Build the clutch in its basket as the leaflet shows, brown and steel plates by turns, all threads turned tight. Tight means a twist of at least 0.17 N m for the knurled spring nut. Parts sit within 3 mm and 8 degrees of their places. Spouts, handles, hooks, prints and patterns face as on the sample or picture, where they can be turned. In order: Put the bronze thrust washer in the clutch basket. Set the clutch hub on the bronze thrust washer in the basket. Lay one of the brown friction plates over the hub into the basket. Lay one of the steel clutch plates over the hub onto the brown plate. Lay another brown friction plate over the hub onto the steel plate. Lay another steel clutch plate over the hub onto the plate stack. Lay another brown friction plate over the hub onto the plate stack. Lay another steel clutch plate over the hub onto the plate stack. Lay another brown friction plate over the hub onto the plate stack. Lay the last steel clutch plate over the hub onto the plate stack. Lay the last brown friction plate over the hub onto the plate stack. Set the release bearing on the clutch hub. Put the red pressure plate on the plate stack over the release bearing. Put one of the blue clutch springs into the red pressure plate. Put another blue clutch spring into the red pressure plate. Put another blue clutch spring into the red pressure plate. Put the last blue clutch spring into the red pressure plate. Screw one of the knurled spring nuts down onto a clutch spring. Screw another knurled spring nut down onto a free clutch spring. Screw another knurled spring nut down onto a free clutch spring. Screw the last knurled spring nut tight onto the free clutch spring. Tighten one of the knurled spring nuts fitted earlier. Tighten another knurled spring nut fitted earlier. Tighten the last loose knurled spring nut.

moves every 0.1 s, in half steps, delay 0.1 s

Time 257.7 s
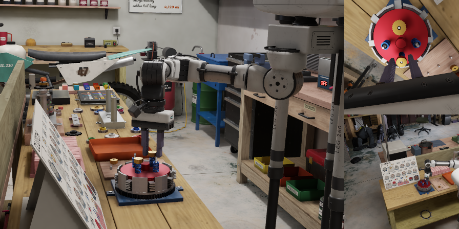C513 R489604580501600501407500536031e507552668

hold
hold
hold
hold
R500500500500546500500
R500500500500592500500e500496500
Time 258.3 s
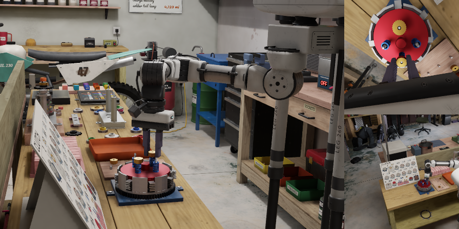C513 R489604580501600500407500536023e508552668

R500500500500616500500
R500500500500618500500e500490498
R500500500500620500500
R500500500500620500500e502488500
R500500500500618500500
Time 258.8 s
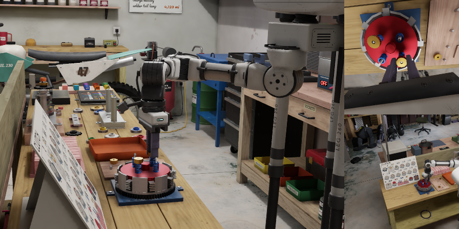C513 R489604580500600500472500596023e508551669

R500500500500618500500e500488500
R500500500500618500500
R500500500500620500500e499488496
R500500500500620498500
R500500500500620498500e502486502
